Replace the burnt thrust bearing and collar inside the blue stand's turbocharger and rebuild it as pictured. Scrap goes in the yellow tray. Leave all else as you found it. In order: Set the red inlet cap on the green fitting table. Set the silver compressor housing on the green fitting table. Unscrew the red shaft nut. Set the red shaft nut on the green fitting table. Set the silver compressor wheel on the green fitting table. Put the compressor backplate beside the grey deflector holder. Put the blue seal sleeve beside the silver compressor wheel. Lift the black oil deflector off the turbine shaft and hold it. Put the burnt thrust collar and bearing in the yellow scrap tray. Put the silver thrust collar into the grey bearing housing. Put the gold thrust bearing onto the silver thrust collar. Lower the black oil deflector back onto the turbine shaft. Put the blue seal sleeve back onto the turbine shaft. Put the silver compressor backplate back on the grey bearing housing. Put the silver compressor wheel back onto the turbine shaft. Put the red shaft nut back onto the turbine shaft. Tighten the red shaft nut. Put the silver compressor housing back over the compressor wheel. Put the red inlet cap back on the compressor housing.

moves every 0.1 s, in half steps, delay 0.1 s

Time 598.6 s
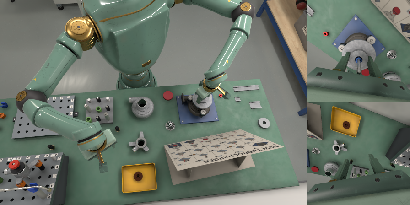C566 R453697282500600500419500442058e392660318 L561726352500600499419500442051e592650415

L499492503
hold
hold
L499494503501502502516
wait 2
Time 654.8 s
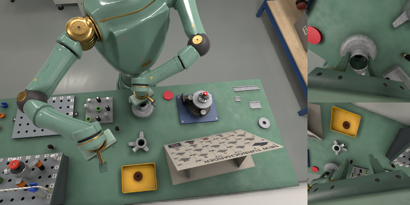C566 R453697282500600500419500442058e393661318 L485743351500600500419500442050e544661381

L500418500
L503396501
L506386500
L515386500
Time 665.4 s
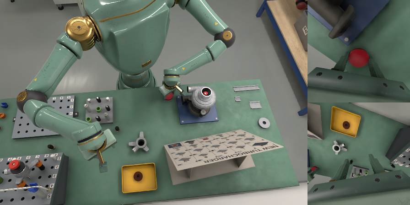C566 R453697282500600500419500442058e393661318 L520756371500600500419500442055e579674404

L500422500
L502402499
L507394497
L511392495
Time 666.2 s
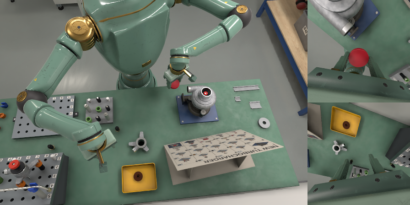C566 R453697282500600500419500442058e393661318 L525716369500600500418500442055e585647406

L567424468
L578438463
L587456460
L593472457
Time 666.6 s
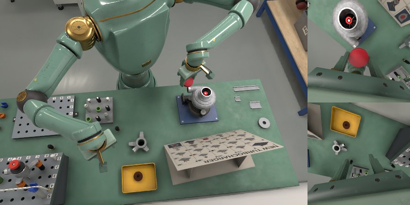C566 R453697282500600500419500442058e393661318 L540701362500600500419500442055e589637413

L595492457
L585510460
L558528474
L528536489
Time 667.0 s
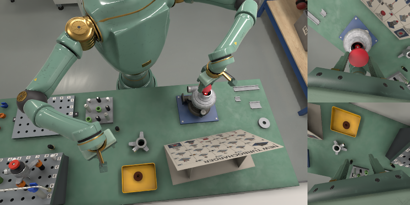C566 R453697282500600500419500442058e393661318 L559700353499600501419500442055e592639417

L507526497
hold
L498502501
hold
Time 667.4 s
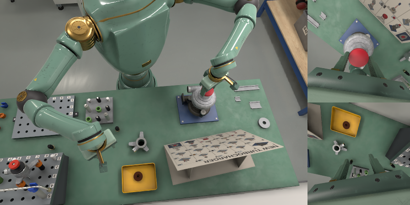C566 R453697282500600500419500442058e393661318 L561704352500600500419500442055e592643417

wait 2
L500502500
L500508500
L500516500
L498522501
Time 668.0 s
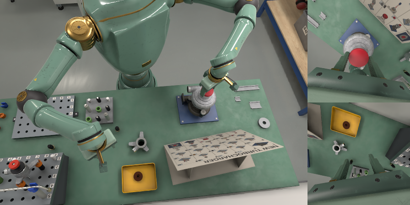C566 R453697282500600500419500442058e393661318 L561705352500600500419500442055e592644417

L498514501e503518501
hold
hold
L500508500
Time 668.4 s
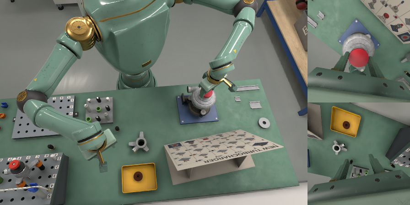C566 R453697283500600500419500442058e393661318 L561708352500600500419500442055e593646417

L500512500
L501514502
L500516500
hold
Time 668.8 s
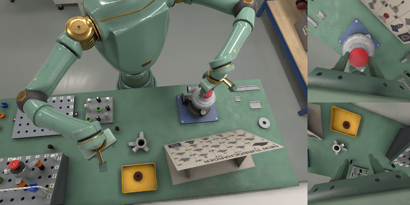C566 R453696283500600500419500442058e393661318 L561708352500600500419500442055e593647417

hold
L500510500
L500502500
L500498500
L500494500
hold
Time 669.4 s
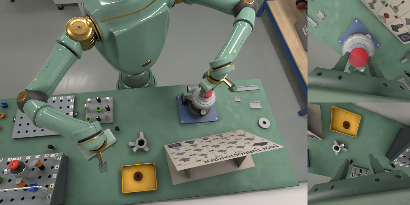C566 R453697282500600500419500442058e393661318 L561708352500600500419500442055e593646417

hold
L500494500500500500517
hold
hold
hold
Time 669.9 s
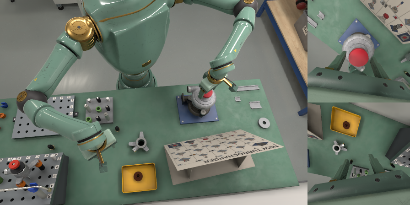C566 R453697282500600500419500442058e393661318 L561708352500600500419500442072e593646417

hold
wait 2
L498474501
L502448506
L520430522
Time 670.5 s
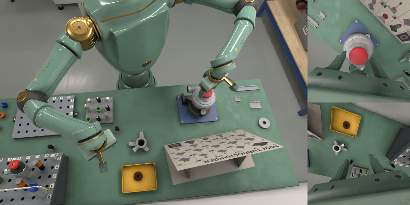C566 R453697282500600500419500442058e393661318 L561704352500600500419500442072e593645417

L539430542
L558442562
L567460574
L560472566
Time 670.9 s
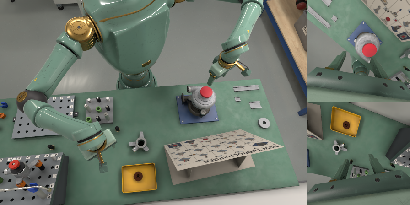C566 R453697282500600500419500442058e393661318 L570691362500600499419500442072e596637427

L545480551
L525490529
hold
hold
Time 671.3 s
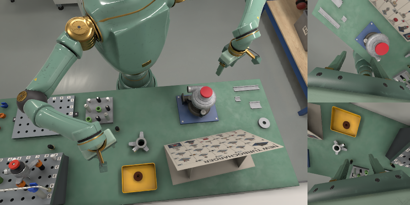C566 R453697283500600500419500442058e393661318 L578688370500600500419500442072e600636439

L500500500
hold
hold
hold
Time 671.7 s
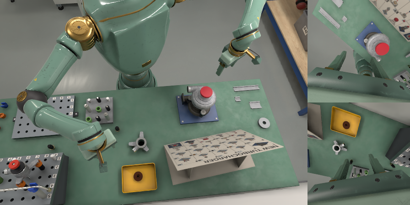C566 R453697282500600500419500442058e393661318 L578688370500600500419500442072e600636439

hold
hold
hold
hold
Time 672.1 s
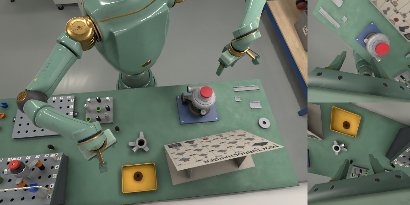C566 R453697282500600500419500442058e393661318 L578688370500600500419500442072e600636439

done
